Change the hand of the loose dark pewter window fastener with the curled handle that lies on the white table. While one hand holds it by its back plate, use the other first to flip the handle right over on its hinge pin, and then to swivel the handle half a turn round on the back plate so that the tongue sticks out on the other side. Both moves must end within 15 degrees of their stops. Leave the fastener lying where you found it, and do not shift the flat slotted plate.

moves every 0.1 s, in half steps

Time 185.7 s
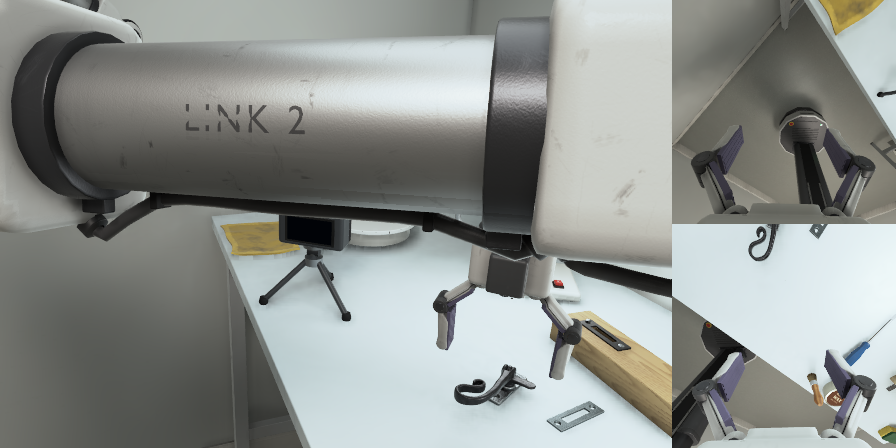C520 R549577365500600500591500458096e544506288 L407564509500600500591500458096e377469447

R497496493500500500497 L496498497
R502498500 L505500495501504494500
R508500518500502500500 L517500487505508487500
R517502544500504500493 L527502479508514479500
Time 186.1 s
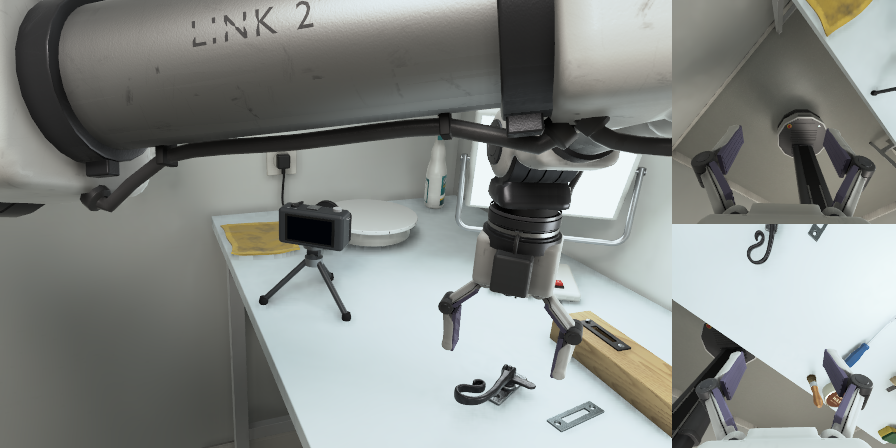C520 R551577367500600499590500457091e544494293 L409564507505600502589496455096e377468446

R528506573500506500500 L536504475510518473500
R536514593502508498493 L543506472509520467500
R540520600502508498500 L545506469509522465500
R541528598502508498491 L546504467509522465500
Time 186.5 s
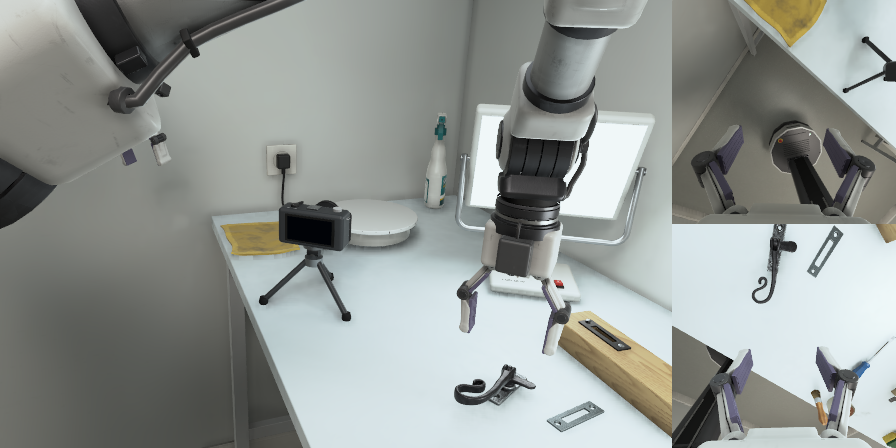C520 R558581385500600498588500453076e539471329 L418565502527596506579482442096e377463443

R540536592504510499500 L546500465511522466500
R537546587504512499488 L546500465511522466500
R531558578504512499500 L544502466511522466500
R523566564502512498491 L544504466509522465500
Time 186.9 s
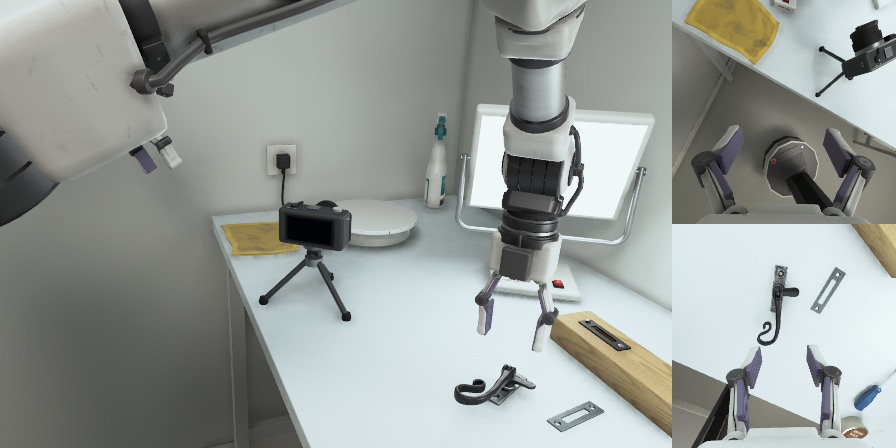C520 R565592402499600499584500446054e534477356 L428566495548587508564471429096e378461441

R516566542502510498500 L543504468509522465500
R507556524502508498497 L541502470509520467500
R502542509 L534500472508518471500
R498524500 L523500478506512479500
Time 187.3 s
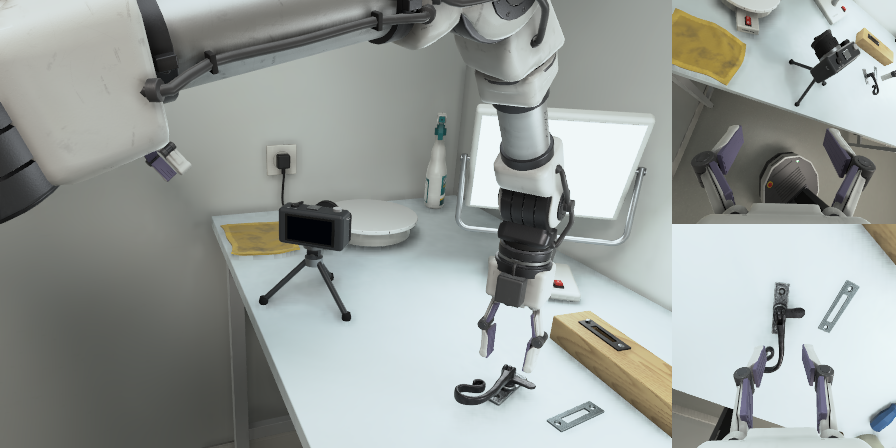C520 R567603407500600499582500442047e532488367 L436567490565575506548464420096e379463442

R496510497502502498500 L511498488
L501498496
hold
hold
